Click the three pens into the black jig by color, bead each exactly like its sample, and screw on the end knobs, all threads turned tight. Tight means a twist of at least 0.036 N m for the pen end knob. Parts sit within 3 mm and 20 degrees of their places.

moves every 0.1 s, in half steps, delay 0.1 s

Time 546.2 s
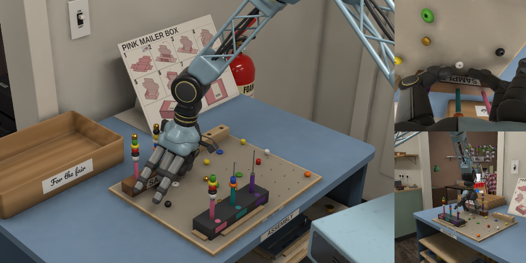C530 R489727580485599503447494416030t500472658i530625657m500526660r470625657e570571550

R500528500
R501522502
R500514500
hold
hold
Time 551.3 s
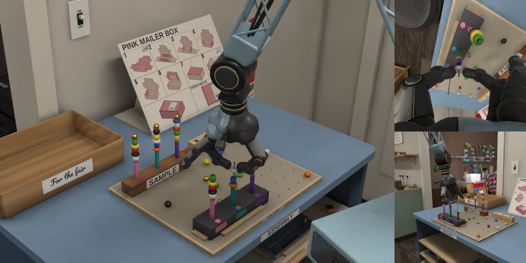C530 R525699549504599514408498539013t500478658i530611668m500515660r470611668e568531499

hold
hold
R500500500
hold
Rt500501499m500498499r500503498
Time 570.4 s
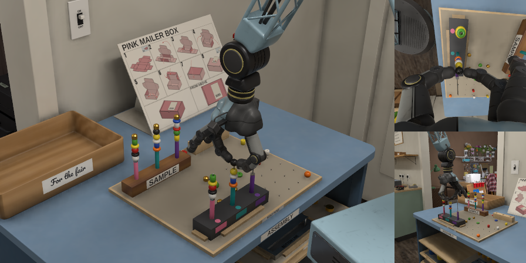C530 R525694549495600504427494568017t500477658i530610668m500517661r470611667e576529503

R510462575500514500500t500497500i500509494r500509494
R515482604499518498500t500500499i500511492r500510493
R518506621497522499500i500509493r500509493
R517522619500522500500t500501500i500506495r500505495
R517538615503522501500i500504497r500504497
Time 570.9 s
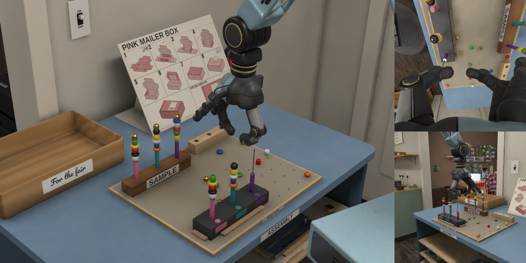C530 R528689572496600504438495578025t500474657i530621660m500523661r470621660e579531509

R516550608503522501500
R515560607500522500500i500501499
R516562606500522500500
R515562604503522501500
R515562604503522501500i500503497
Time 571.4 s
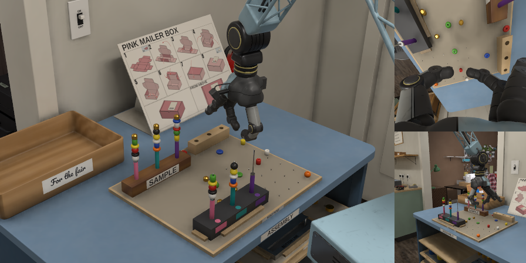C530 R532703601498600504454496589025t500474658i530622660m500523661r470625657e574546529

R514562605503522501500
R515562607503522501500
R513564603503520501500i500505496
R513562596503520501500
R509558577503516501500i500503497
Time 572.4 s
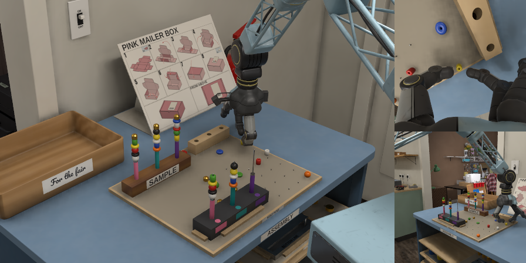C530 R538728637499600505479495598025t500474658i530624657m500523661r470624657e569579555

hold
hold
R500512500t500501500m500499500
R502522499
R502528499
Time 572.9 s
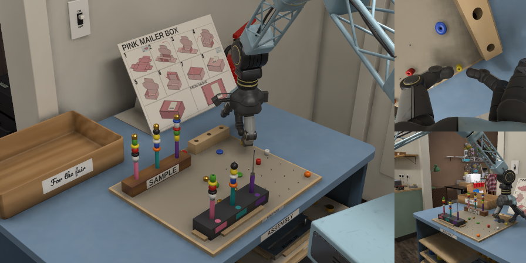C530 R538729637499600505479494598024t500475658i530625657m500523661r470624657e569579555

R500522500t500501500
R500514500
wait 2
Rt500503500m500496499
R501502502t500504500m500494499
hold
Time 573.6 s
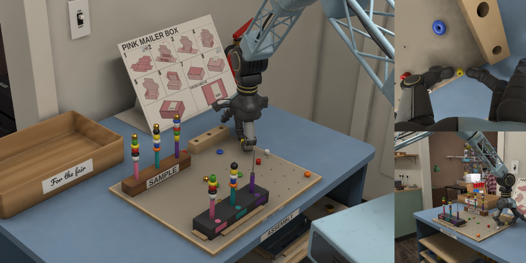C530 R538733637499600505479495598022t500476658i530625657m500521660r470624657e569582557

Rt500504500m500495500
Rt500503500m500495500
Rt500503500
Rt500504500m500495500
Rt500500499i500499501m500498499r500499501
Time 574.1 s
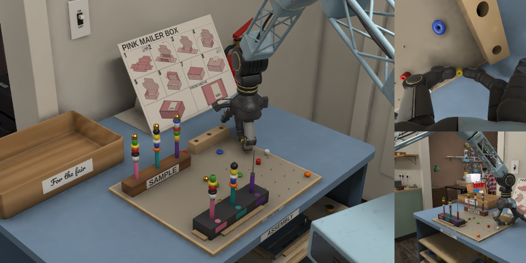C530 R538733637499600505479494598011t500479658i530625657m500514660r470624657e569582557

R498500501t500500499i500496504r500496503
R498496501i500494505r500495504
R500490500t500503500i500494505m500497499r500495504
R502482499i500495504m500497499r500492506
R502478499i500495504r500492506
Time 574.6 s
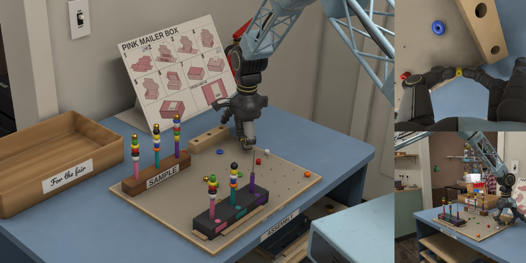C530 R538732637499600505479494598011t500479657i530619662m500513660r470620661e569581557

R500478500t500502499r500493505
R500482500i500496503r500496503
R500490500
hold
hold
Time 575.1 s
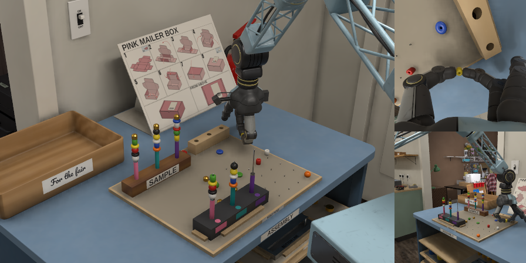C530 R538727637499600506479494598010t500480658i530614666m500514660r470612667e570578555

R500470496500496500500
R499438487500490500500
R500420459500484500500
R500428424500478500500
R499440402500476500500
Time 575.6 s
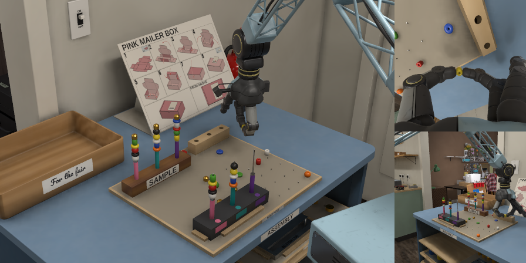C530 R538717634498600506473494596010t500480658i530614666m500514660r470611668e572570551

R501450389499476498500
R500456387497476499500
R499456385497476499500
R500456387497476499500
R500456387497476499500
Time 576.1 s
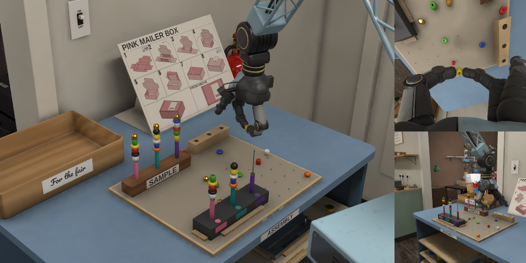C530 R538704606497600506453493588010t500480658i530614666m500514660r470611668e577548534

R500456387497476499500
R500456387499474498500
R499458385497474499500
R501464392497476499500
R501480412497482499500
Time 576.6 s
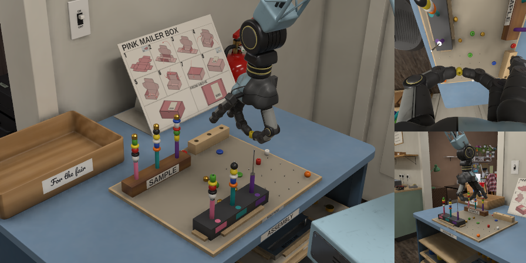C530 R538692577496600505434493575010t500480658i530614666m500514660r470611668e583532515

R500498436497488499500
R499506466497494499500
hold
hold
R499500503500500500500
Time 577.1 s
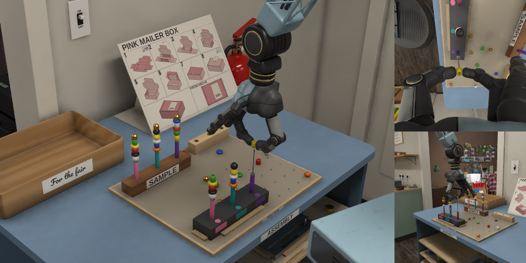C530 R538690563496600504427494568010t500480658i530614666m500514660r470611668e585528507

hold
R500502500
R500508500
R500516500
R500526500
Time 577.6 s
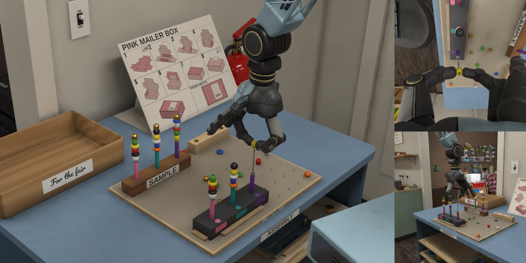C530 R538691563496600504427494568010t500480658i530614666m500514660r470611668e585528508

R502536499
R500552500
R500564500
R500562500
R500550500
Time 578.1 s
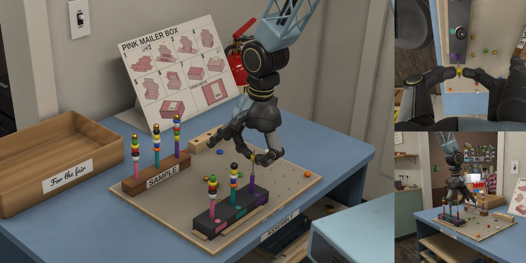C530 R538702563496600504427494568010t500480658i530614666m500514660r470611668e580534515

R502528499
R500510500
R500500500
hold
Rt500501500
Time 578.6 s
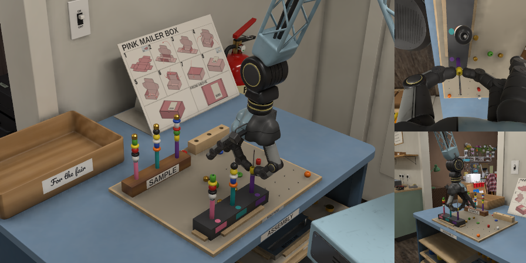C530 R538709563496600504427494568010t500480658i530614666m500514660r470611668e576538519

Rm500499500
R500502500t500499500m500501500
R500500500
R500496500t500499500m500501500
R500488500t500498500m500501500
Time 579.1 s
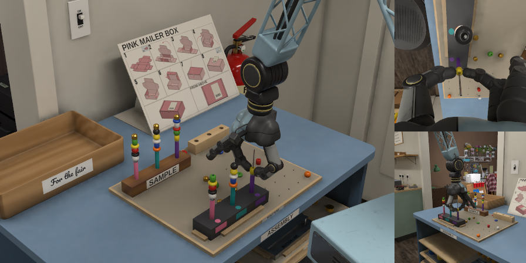C530 R538710563496600504427494568012t500479658i530614666m500515661r470611668e576538519

R501482502500498500500t500496500m500503500
R506474515500492500500t500493500i500504497m500508500r500504497
R513470534500486500500i500507494m500509500r500509493
R521488566500472500500t500497500i500509493r500511492
R523516588500458500500i500507494r500509493
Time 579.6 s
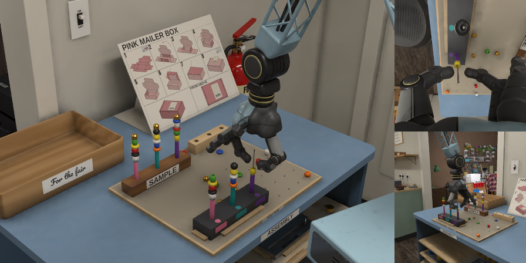C530 R539704566495600504424494564024t500474658i530616664m500521661r470614665e580535518

R506542591498446501500t500501500i500505496m500501499r500506495
R480550574498440501500
R444552534500442500500i500503497
R416554502503446501500i500502498r500501499
R403554479503450501500
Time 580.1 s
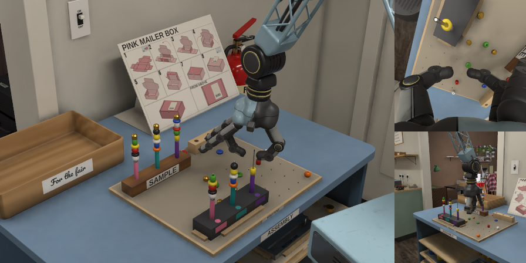C530 R536713584494600500403494523027t500474658i530623658m500524660r470624658e586548537

R409552473501456502500i500503497
R430548478500468500500
R454542484500480500500
R477524492501490502500
hold
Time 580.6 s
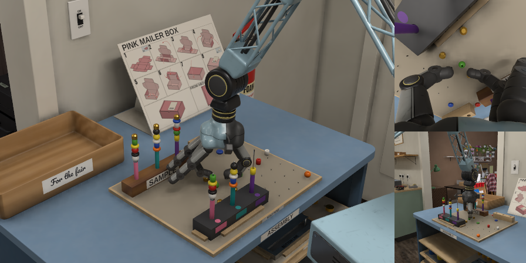C530 R517725580495600499401495490027t500474658i530622659m500524660r470624657e573560544

hold
hold
hold
R500512500
R499524498
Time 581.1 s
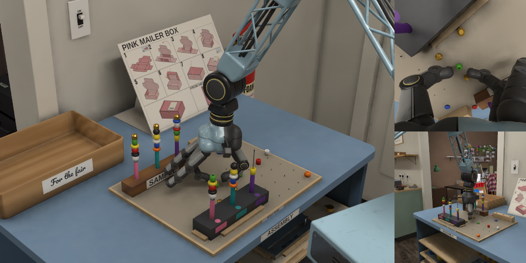C530 R515727579494600499401494487027t500474658i530622659m500524660r470624657e573561544

R499528498
R500522500
R501512502
R501506502
hold
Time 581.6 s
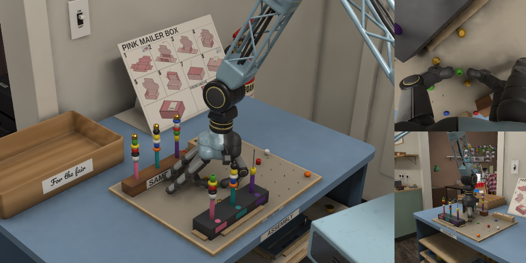C530 R515732579494600499401494487026t500474657i530622659m500524660r470624657e570565546

hold
Rt500501501i500502498m500499500
Rt500504500m500495500
hold
Rm500495500
Rt500503500m500495500
Rt500503501m500495500
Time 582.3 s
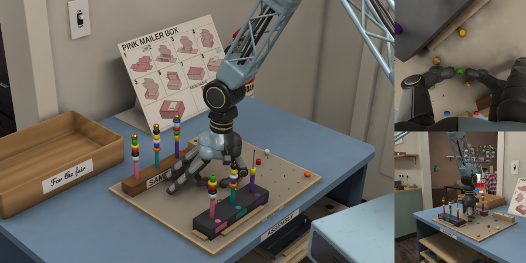C530 R516733579494600499401494488019t500477657i530621660m500520660r470624657e570565546

Rm500495500
Rt500499500m500499500
Rt500500499i500501499m500498498r500497503
Ri500499501r500493506
R500502500t500502500i500498502m500497499
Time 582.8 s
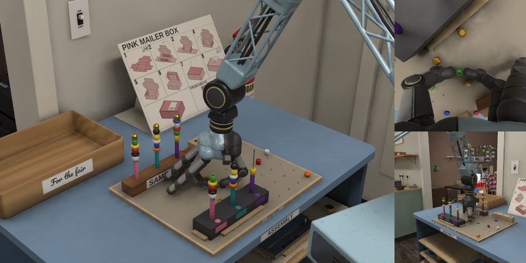C530 R515733579494600499401494488015t500477657i530621660m500516660r470624657e570565546

R500498500i500498502
R500492500i500498502r500496503
R500486500i500498502r500495503
R500480500t500503499r500495503
R500478500m500497499r500495503
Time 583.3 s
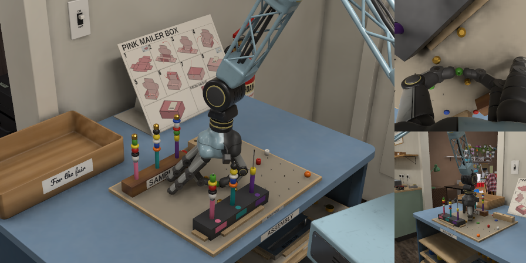C530 R515731579494600499401494487014t500478658i530618663m500515660r470616664e571564546

R500478500
hold
hold
R500500500
hold
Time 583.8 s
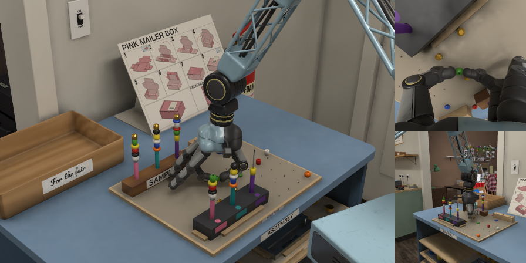C530 R515727579494600499401494488014t500478658i530616665m500516660r470611667e572561544

R500494500500502500500
R500472500500508500500
R502444499500516500500
R506416494500526500500
R511400491500534500500
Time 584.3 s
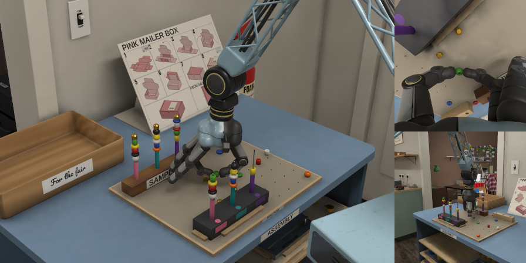C530 R515724579494600499401494491014t500478658i530615665m500516660r470611667e574557541

R517394486500540500500
R529396479499544498500
R541402470499548498500
R551414464499554498500
R563442453499556498500
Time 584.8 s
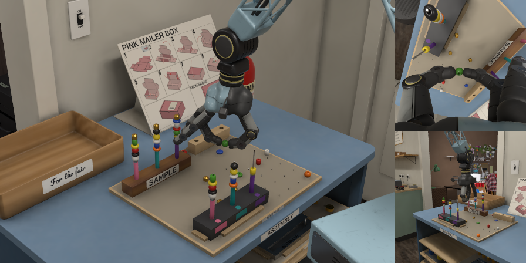C530 R522696575494600502405494529014t500478658i530615665m500516660r470611667e582538523

R571474446499556498500
R563504453499544498500
R546518467500530500500
R523516484500516500500
R509508495
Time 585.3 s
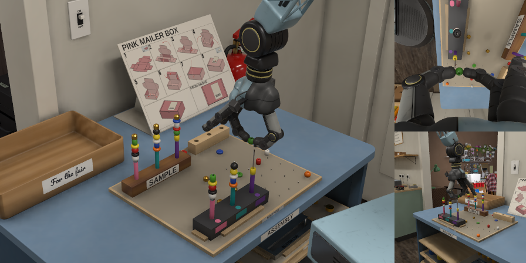C530 R536689564495600504424494565014t500478658i530615665m500516660r470611667e586528508

hold
hold
R500506500
R500512500
R500520500
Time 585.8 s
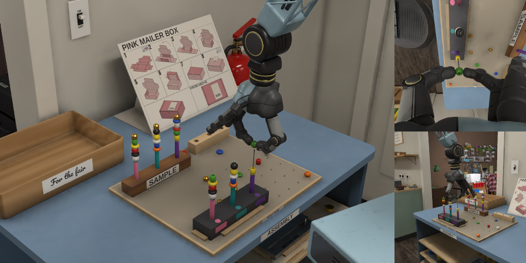C530 R538691563495600505427494568014t500478658i530615665m500516660r470611667e586528508

R500528500
R500540500
R500550500
R502550499
R502540499
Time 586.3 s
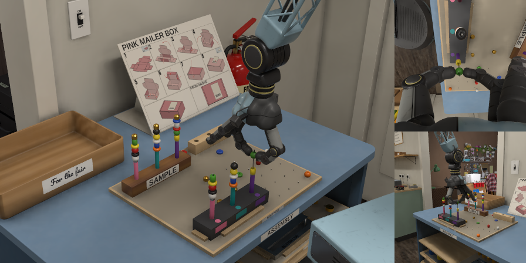C530 R538698562496600504427494568014t500478658i530615665m500516660r470611667e582532514

R500522500500500500500
R500508500
hold
hold
hold
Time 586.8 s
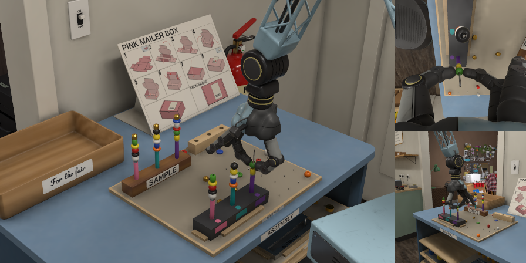C530 R538705563496600504427494568014t500478658i530615665m500516660r470611667e579535517

R500502500t500502499i500501499m500498499
Rt500501500m500499500
Rt500499500i500501500m500501500
R500496500
R500488500t500498500i500502499m500501500
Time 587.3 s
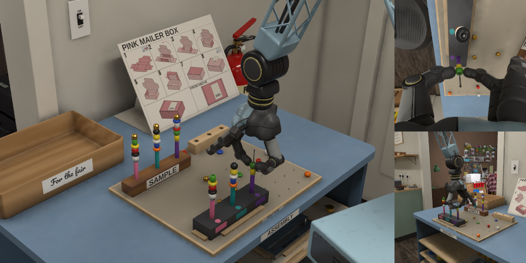C530 R538706563496600504427494568015t500478658i530614666m500517661r470611667e579535517

R500478500i500501500m500501500
R500454500t500496500i500501500m500503500
R499430503t500494500i500503498m500508500r500504497
R490406515i500505495r500509494
R477400532t500497500i500507494r500510493
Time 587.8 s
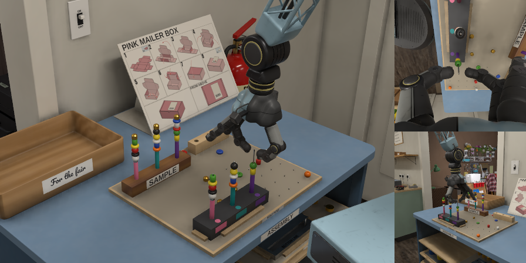C530 R538694563496600504427494568025t500473658i530617664m500521661r470612666e583531512

R454422561i500505496r500509493
R437452584m500501499r500505495
R426482597t500501500i500505496r500504497
R424498601i500503497
R425508598
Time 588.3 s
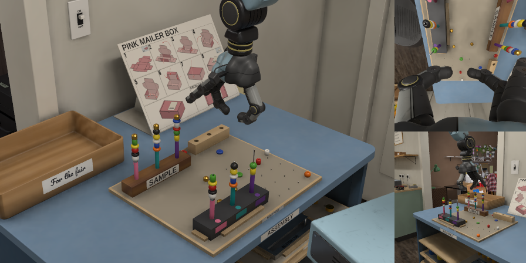C530 R526679579496600504427494568030t500472658i530622659m500525660r470623658e584531512

R426512600i500503497
R426516600
R425518598
R426522597
R431532592
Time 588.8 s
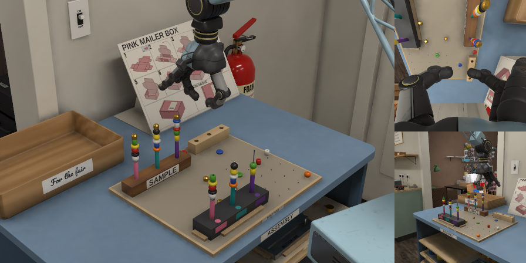C530 R504683607496600503427495568029t500472658i530622659m500525660r470624657e571547529

R442562576
R458592556
R478614531
R493622511
R500622500
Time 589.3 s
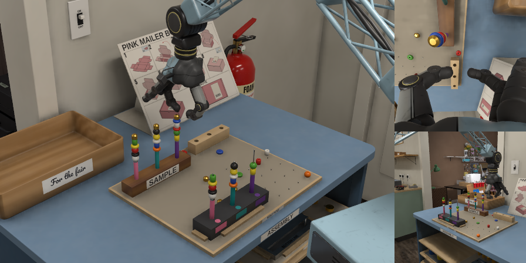C530 R493703622496600503427495568029t500473658i530622659m500525660r470624657e560570544

R502618499
R502594499
R502566499
R502532499
hold
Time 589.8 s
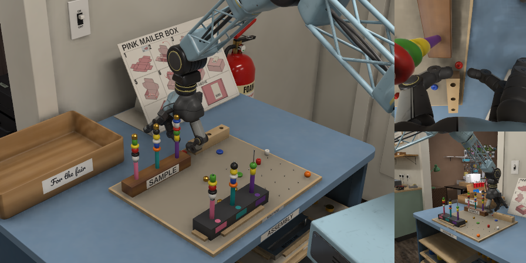C530 R493726622496600504427495568029t500473658i530622659m500525660r470624657e555584550

hold
hold
R500510500
R501522502
R501528502
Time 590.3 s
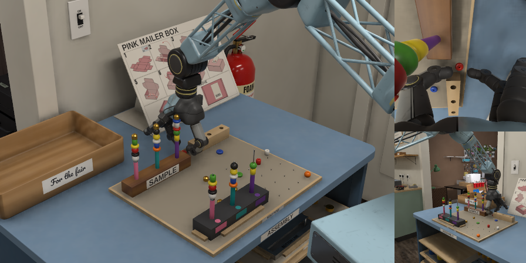C530 R493729622496600504427494568029t500473658i530622659m500525660r470624657e554585550

R500522500
R500512500
hold
R500502500
hold
Rt500501501i500502498m500499501
R502502499t500504500m500495500
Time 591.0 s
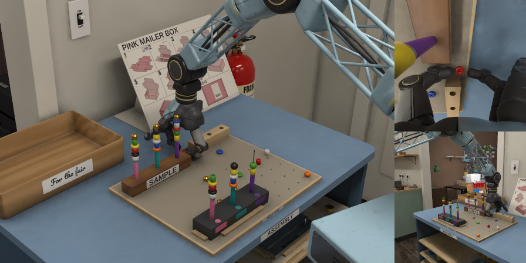C530 R493733622496600504427494568029t500473657i530622659m500525660r470624657e553588552

hold
Rt500504501i500503497m500495500
Rm500495500
Rt500503500m500495500
Rt500504500m500495500
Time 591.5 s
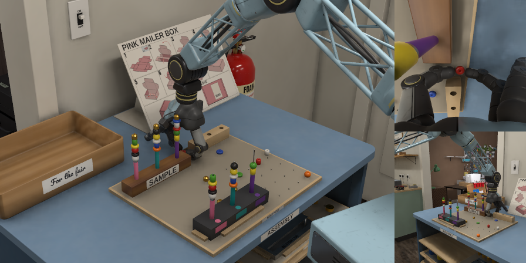C530 R493732622496600504427494568020t500476658i530621660m500520660r470624657e554588552

Rt500504500m500495500
Rt500504500m500495500
Rt500499500m500499500
Rt500501499i500502499m500497498r500498502
Ri500499501r500496504
R500502500t500503499i500498502m500496498r500494505
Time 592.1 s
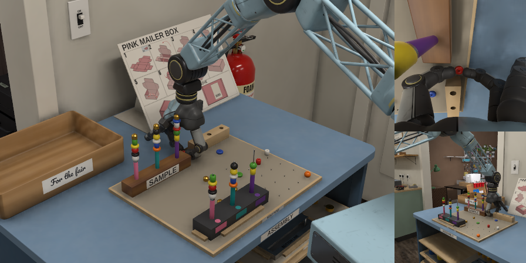C530 R493732622496600504427494568014t500478658i530621660m500515660r470624657e554588552

R500498500i500496503
R500494500m500497499r500496503
R500486500i500497502r500495503
R500480500i500496503r500495504
R500476500i500495504r500495504
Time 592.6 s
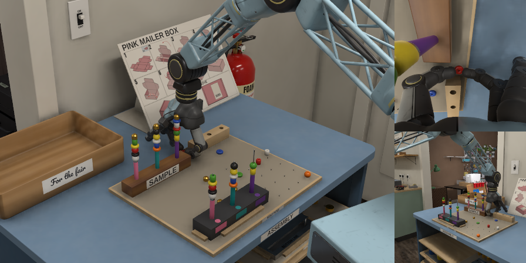C530 R493731622496600504427494568012t500479658i530617663m500514660r470616664e554587551

R500480500
R500486500
Ri500500499r500500499
hold
Ri500500499r500500499
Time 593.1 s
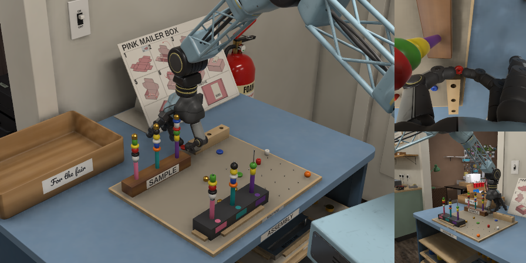C530 R493727622496600504427494568012t500479658i530612667m500514660r470611668e555585550

R500494500i500498501r500499501
R502466499
R506432499
R525402491
R547396478
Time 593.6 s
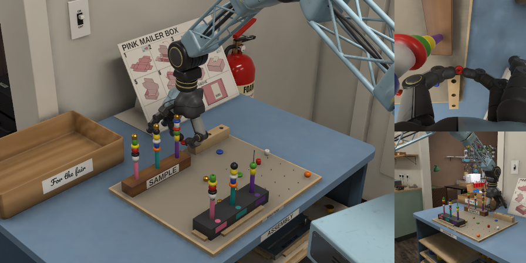C530 R494721622496600504427494568012t500479658i530610667m500514660r470611668e556580549

R576416464
R598442449
R601460431
R590464415
R573466399
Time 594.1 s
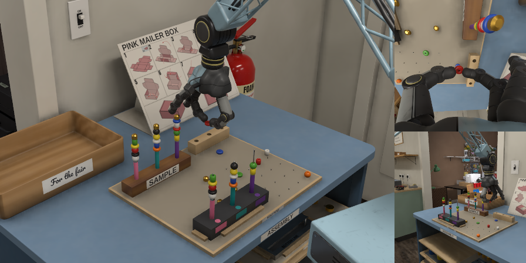C530 R513701611495600505427493568012t500479658i530610667m500514660r470611668e570556539

R560466390
R552466385
R549466385
R550468382
R549472387
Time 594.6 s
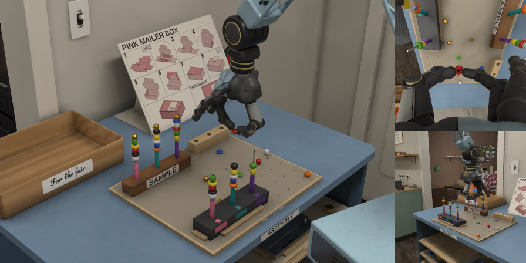C530 R529693584495600505427493568012t500479658i530610667m500514660r470611668e581537520

R539488407
R529504433
R515510466
R505506488
hold
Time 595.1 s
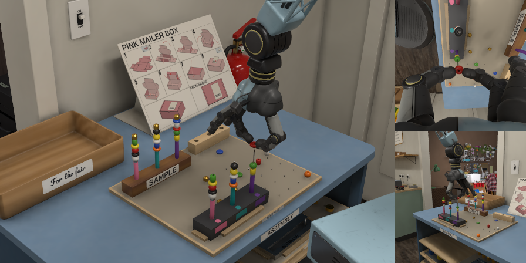C530 R538690563495600505427493568012t500479658i530610668m500514660r470610668e586528507

hold
R500506500
R500516500
R500526500
R500534500
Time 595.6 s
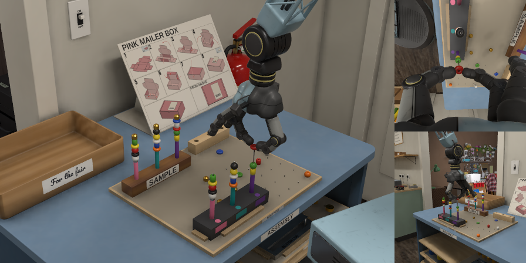C530 R538692563496600504427494568012t500479658i530610668m500514660r470610668e585528509

R500540500
R502542499
R500528500
hold
hold
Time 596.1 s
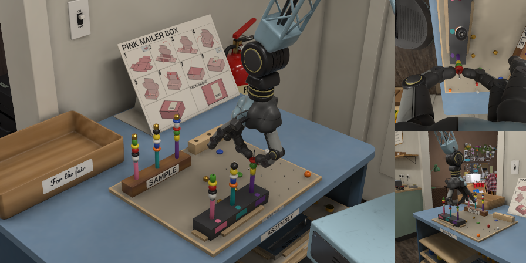C530 R538701563496600504427494568012t500479658i530610668m500514660r470610668e581533514

hold
R500500500
R500502500t500501500m500499500
R502500499t500499500m500501500
R500496500
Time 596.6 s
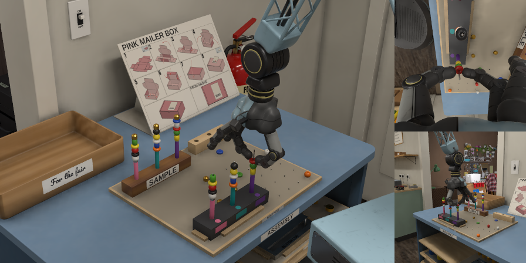C530 R538701563496600504427494568012t500479658i530610668m500514660r470610668e581533514

R500488500t500498500m500502500
R504482502t500497500i500505497m500506500r500505496
R516476512t500494500i500510493m500509500r500509493
R531478526i500510492m500508500r500511492
R552502551t500497500i500509493r500509493
